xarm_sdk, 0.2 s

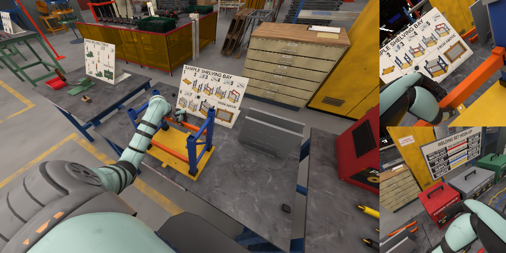R 381 -348 1264, 48 66 -57, 59 -73 -34, 81, tips 13 -10 103, 18 89 104, 3 90 105. L 508 357 870, -1 -18 -98, -100 3 0, 11, tips 13 -26 104, 18 -50 105, 3 -50 105. Base. Head 32 43. Camera 109 43 1403, 55 38 -74, 52 -85 -5
right.set_servo_cartesian([381.1, -348.3, 1264.1, -149.6, -48.3, 15.5])
right.set_gripper_position(850)
right.move_thumb(12.7, -10.4, 103.3)
right.move_index(17.8, 89.0, 104.3)
right.move_middle(3.4, 89.7, 105.3)
left.set_servo_cartesian([508.3, 356.7, 870.4, 179.8, -10.2, -91.7])
left.set_gripper_position(120)
left.move_thumb(13.4, -25.7, 104.3)
left.move_index(17.9, -49.8, 105.2)
left.move_middle(3.5, -49.6, 105.1)
base.move(0.0, 0.0, 0.0)
head.move(31.6, 43.4)

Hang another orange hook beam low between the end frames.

right.set_servo_cartesian([380.9, -348.4, 1264.1, -149.7, -48.3, 15.6])
right.move_thumb(12.6, -10.3, 103.3)
right.move_middle(3.4, 89.6, 105.3)
left.set_servo_cartesian([507.4, 356.1, 869.9, 180.3, -9.2, -92.3])
left.set_gripper_position(0)
left.move_thumb(13.9, -37.8, 101.1)
left.move_index(17.3, -42.0, 102.4)
left.move_middle(3.8, -45.1, 103.4)
